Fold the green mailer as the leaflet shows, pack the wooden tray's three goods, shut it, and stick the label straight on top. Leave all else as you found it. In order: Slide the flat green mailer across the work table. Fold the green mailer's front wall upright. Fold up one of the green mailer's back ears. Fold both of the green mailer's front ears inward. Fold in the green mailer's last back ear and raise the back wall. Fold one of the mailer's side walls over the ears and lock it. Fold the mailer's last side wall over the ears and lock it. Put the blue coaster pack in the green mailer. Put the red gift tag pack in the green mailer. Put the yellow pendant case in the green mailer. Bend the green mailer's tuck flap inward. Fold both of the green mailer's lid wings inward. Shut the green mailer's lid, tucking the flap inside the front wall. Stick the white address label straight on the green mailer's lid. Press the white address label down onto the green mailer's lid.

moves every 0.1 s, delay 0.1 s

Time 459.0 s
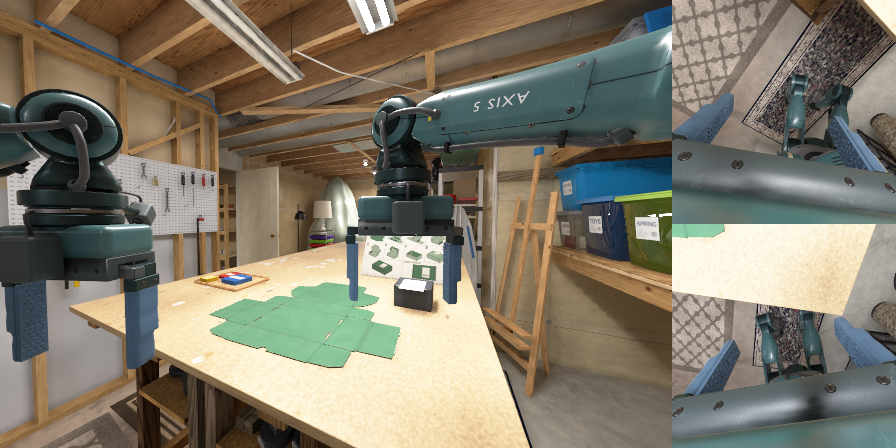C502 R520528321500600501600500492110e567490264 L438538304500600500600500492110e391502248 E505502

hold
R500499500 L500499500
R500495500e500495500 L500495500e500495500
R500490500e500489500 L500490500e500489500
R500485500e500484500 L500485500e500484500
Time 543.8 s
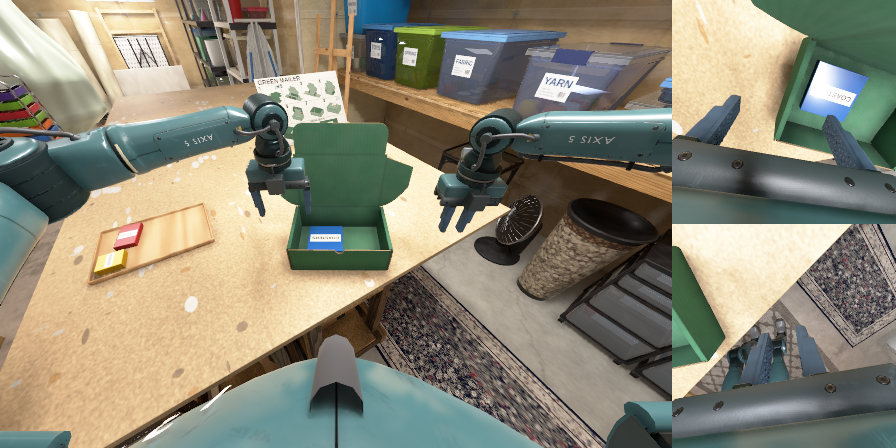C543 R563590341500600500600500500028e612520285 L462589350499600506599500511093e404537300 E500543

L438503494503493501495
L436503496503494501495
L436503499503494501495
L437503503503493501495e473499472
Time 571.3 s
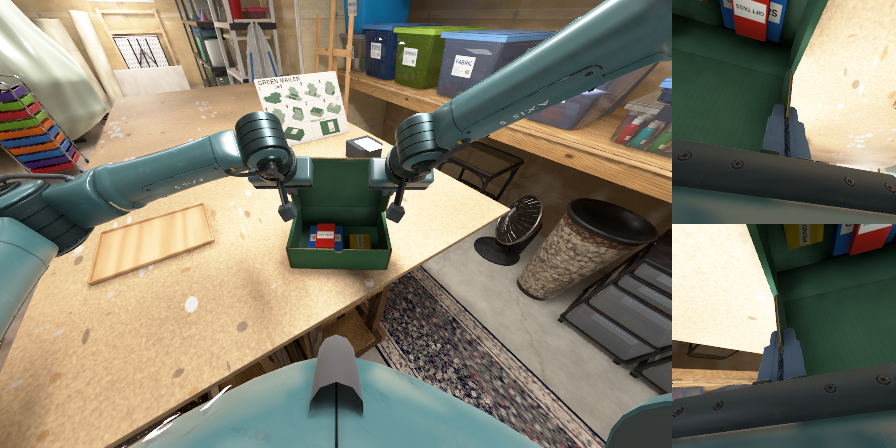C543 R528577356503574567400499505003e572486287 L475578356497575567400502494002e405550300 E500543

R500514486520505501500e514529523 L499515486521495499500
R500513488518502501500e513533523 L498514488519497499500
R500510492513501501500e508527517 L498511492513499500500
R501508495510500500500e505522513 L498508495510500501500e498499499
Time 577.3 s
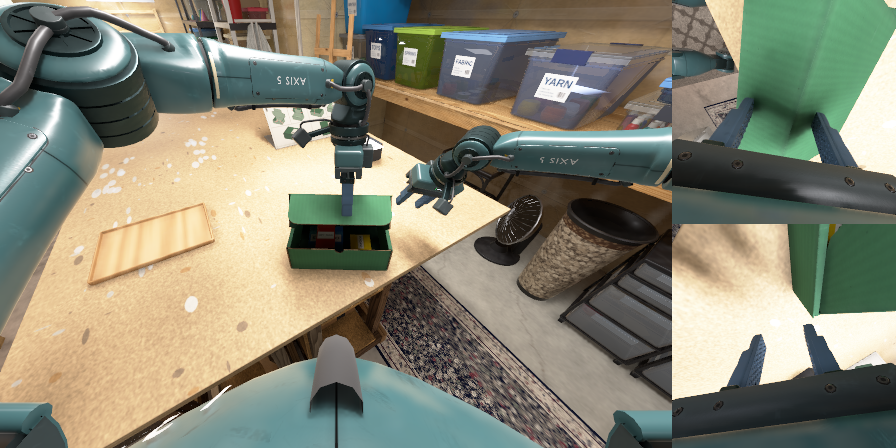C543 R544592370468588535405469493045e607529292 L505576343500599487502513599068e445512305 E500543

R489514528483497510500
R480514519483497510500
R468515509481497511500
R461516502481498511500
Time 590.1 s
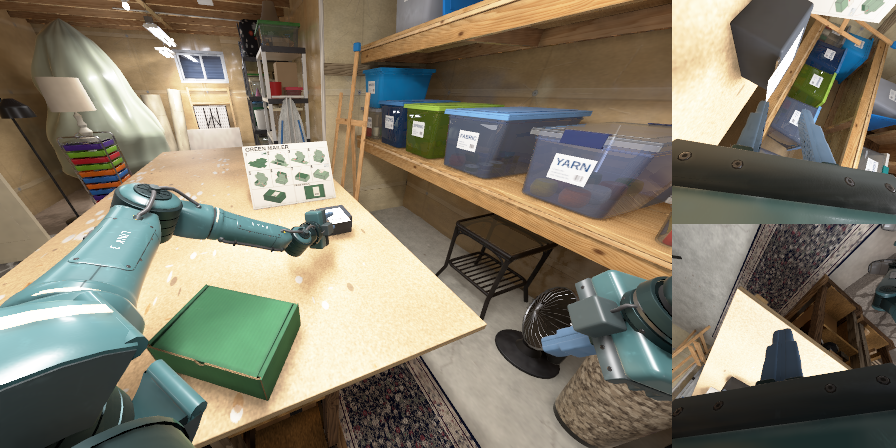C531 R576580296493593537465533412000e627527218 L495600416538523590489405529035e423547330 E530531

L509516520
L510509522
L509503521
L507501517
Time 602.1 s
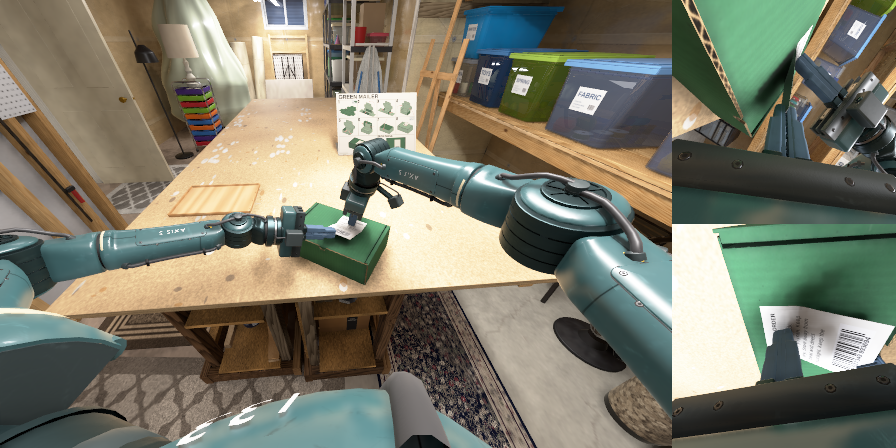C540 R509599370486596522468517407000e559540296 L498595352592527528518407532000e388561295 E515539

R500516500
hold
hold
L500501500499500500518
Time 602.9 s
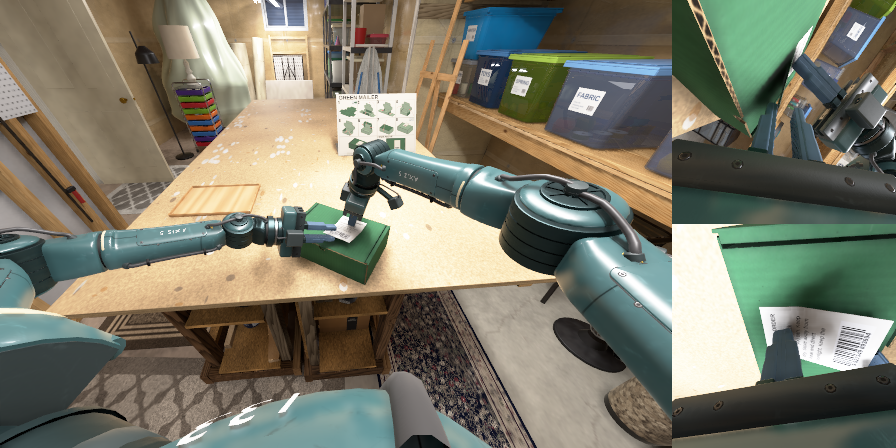C540 R509599370486596523468518407000e559541296 L498595353592528528518407533018e388561296 E515539

hold
L496501501
L490501500e493504490
L481501497
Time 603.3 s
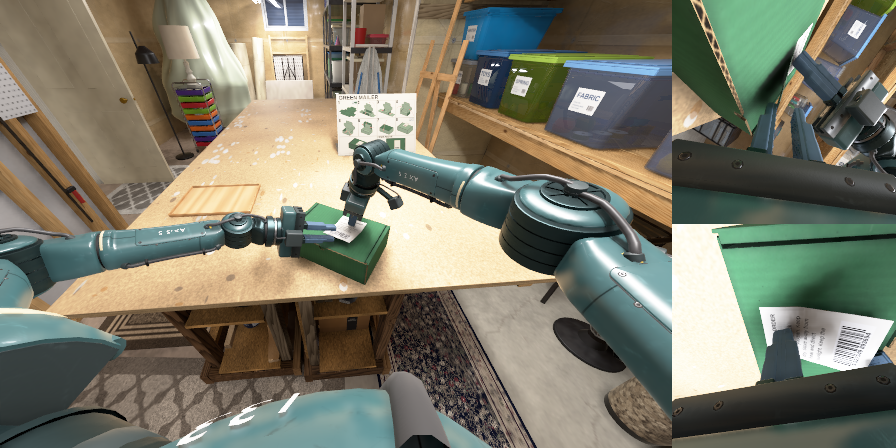C540 R509599370486596523468518407000e559541296 L497594352592528528518407532018e387562294 E515539

L473499494
R500509499 L464490498500500500532
R499496498 L454478506
R495488491 L452471510
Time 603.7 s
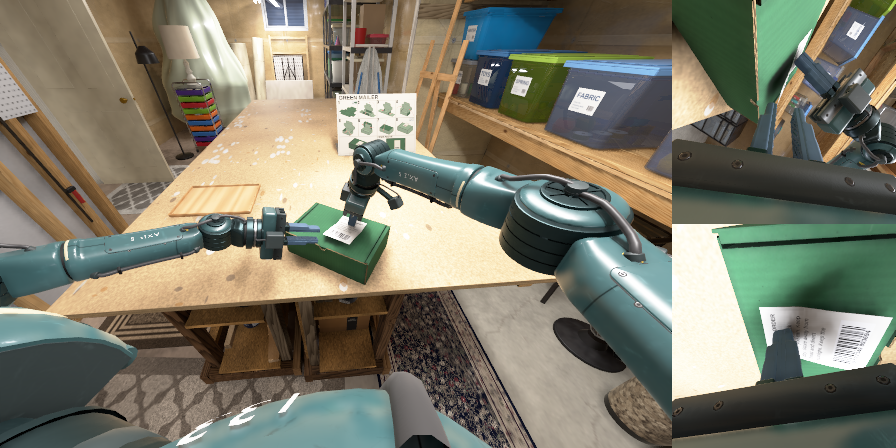C540 R509599370486596523468517407000e559540296 L483591350592528528518407533022e379556283 E515539

R489487480 L454469509
R488496479e511488498 L462474507
R493508488 L472482506
R497514496 L483490504
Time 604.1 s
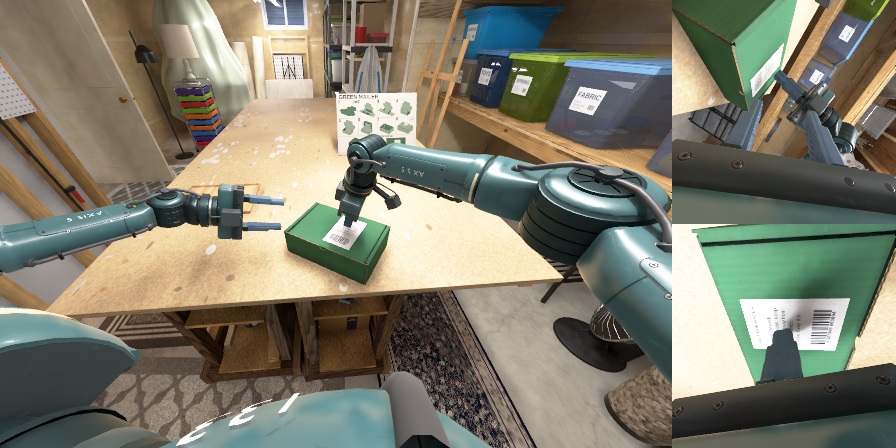C540 R505596363486597522468517407000e563536295 L466580353592528528518407533050e375549277 E515539

R500513498 L493496502
R500509499
R500508499
L500501501
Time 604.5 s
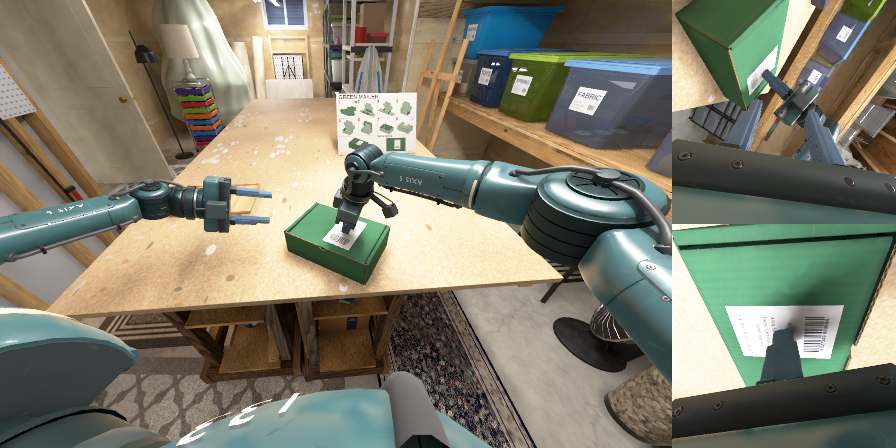C540 R504599362486596523468517407000e563537296 L461577354592528528518407532050e374547275 E515539

R500509499
R500503499
R499493498
R494487490
R488488478
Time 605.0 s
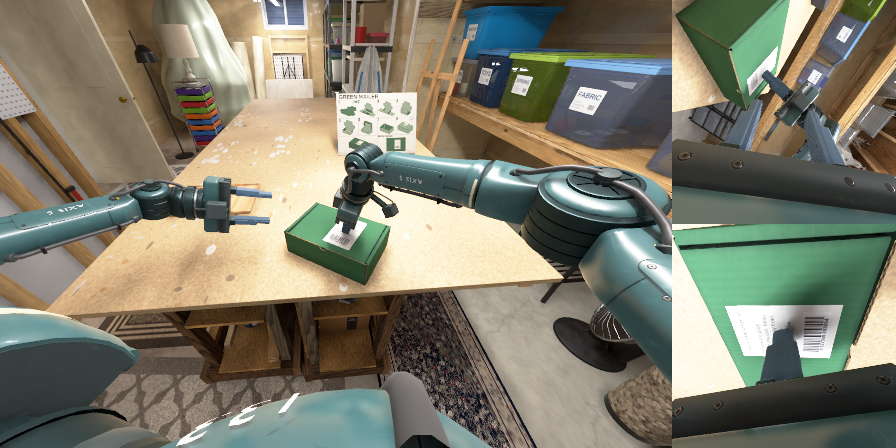C540 R504597361486597522468517407000e564535295 L461577354592528528518407533050e374547274 E515539

R487498476
R492508486
R497513495
R499513499
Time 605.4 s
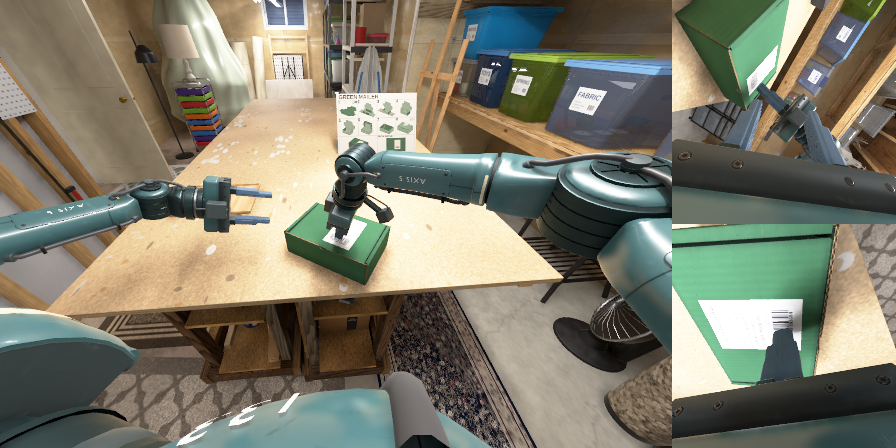C540 R500598353486597522468517407000e566534295 L461577354592528528518407533050e374547275 E515539

R500509499
R500506500
R500507500
hold
hold
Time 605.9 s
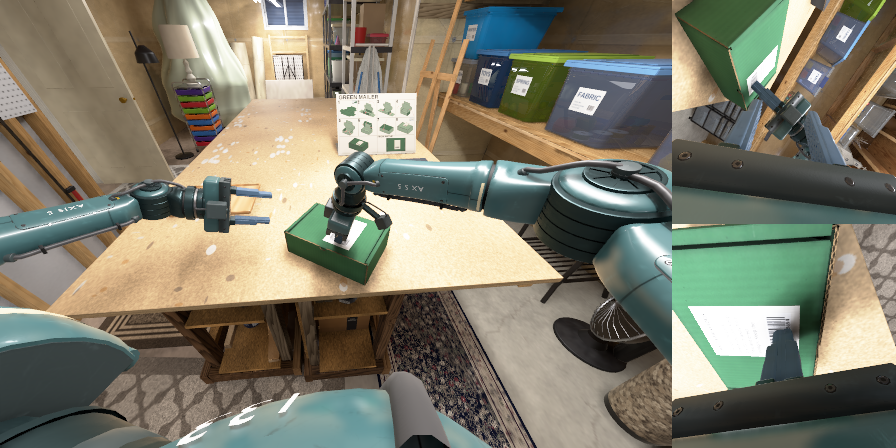C540 R500600353486596522468517407000e566535295 L461577354592528528518407532050e374547275 E515539

hold
hold
hold
L500501502
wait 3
R500497500
R500484499500500500540
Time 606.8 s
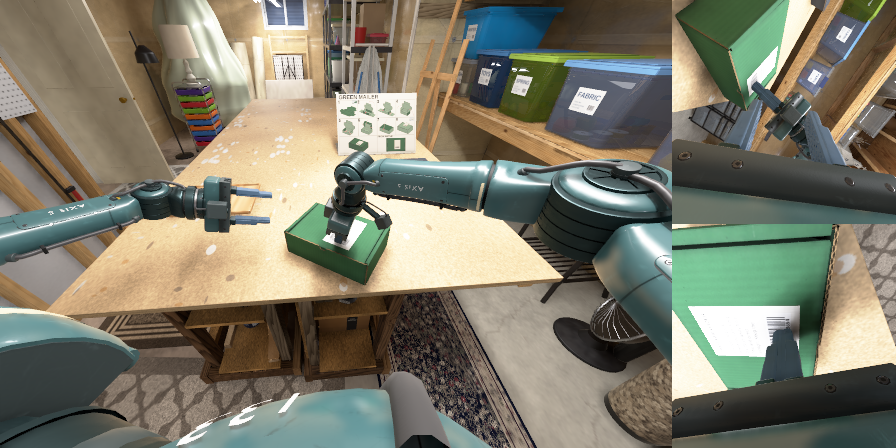C540 R500600353486596522468517407000e566535295 L461577354592528528518407532050e374548275 E515539

R503464497500500500540
R509452492500500500540
R524460482500500500538
R539477473
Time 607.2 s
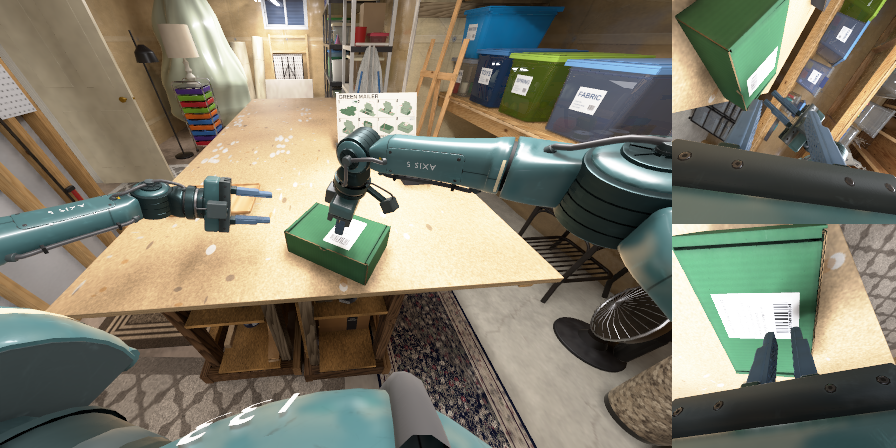C540 R503584350486596523468517407026e573525292 L461577354592528528518407532050e374548275 E515539

R546487469
R547491467e550488475
R543492469e545490473
R538494472e538495475
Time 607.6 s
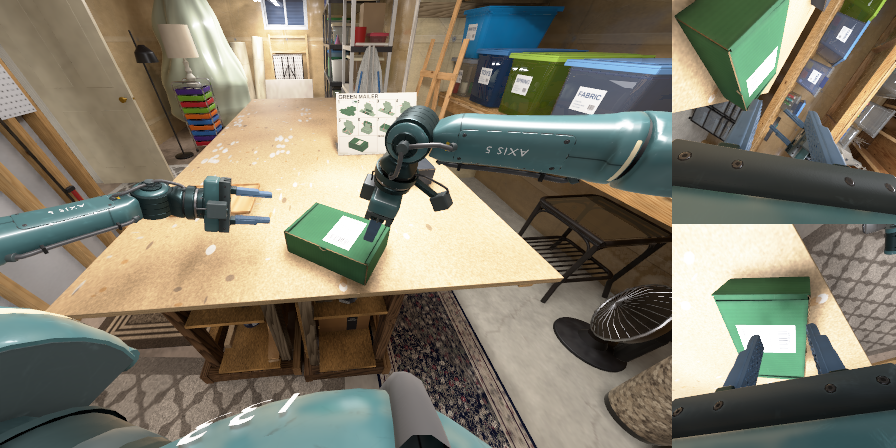C540 R523578337486596523468517407051e595519282 L461577354592528528518407533050e374548275 E515539

R530496478e530499479
R522497485e520499484
R511499493
R503500498
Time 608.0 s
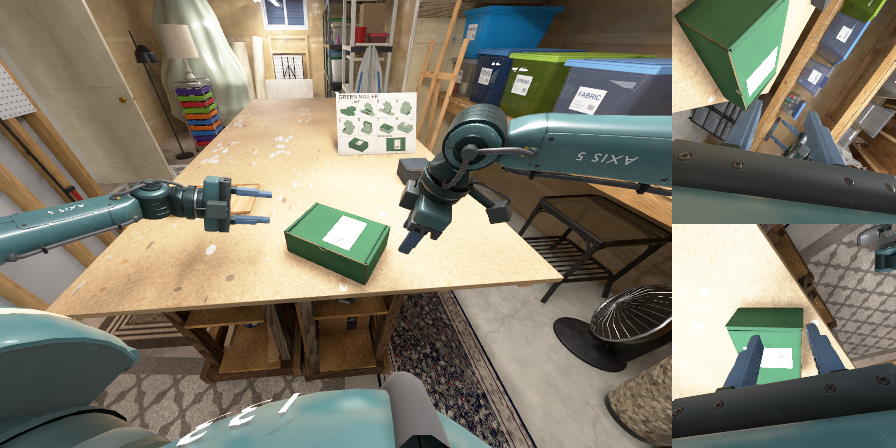C540 R534576329486596523468517407051e605519274 L461577354592528528518407533050e374548275 E515539

hold
hold
hold
hold
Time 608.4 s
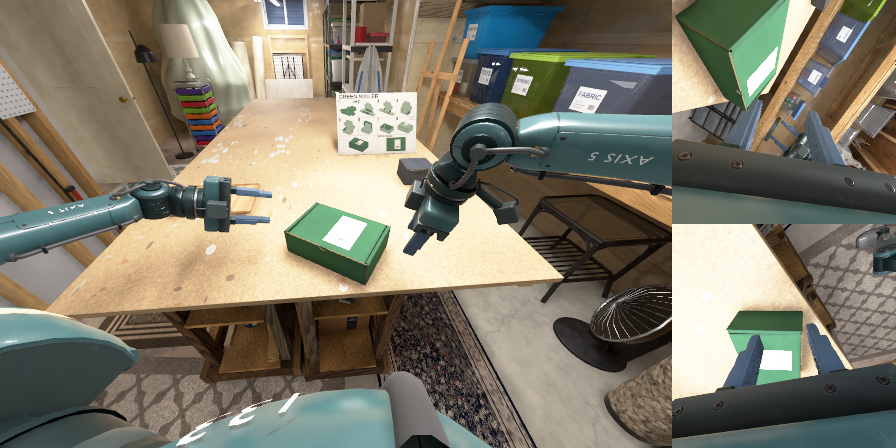C540 R535576328486597522468517407051e605519274 L461577354592528528518407533050e374548275 E515539

hold
hold
hold
hold
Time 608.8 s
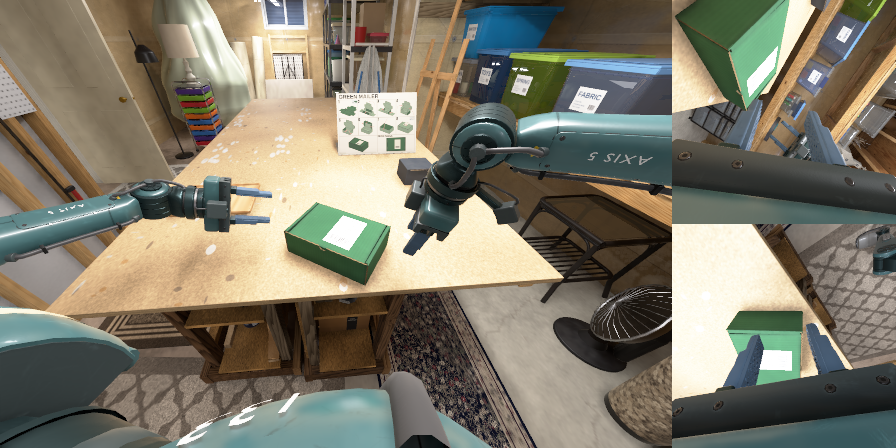C540 R535576328486597522468517407051e605519274 L461577354592528528518407533050e374548275 E515539

done
